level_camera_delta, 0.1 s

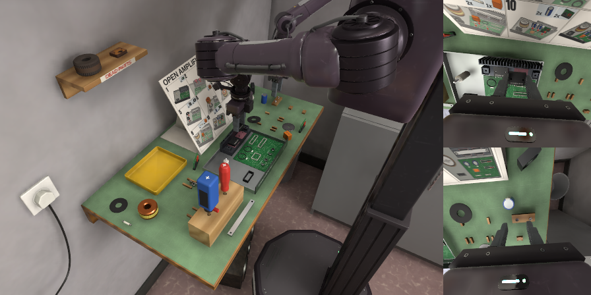R 227 738 1120, 0 100 0, 51 0 86, 41. L 59 725 880, 0 100 0, 50 0 87, 35. Base. Camera 804, 0 69 72, 100 1 0

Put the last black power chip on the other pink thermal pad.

R500500500 L509521509500502500492 B500500500
